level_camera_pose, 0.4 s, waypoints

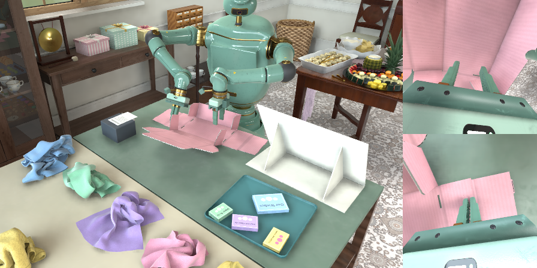R -136 827 1517, -24 89 -38, -85 0 53, 4. L 86 769 1405, 0 100 1, 54 0 84, 48. Base. Camera 1625, 0 52 86, 100 -1 0
R466707629476589462415500553004 L522692601500600501554500584048 B500500500

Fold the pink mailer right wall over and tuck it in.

R461701633481594470415500553007 L521701601
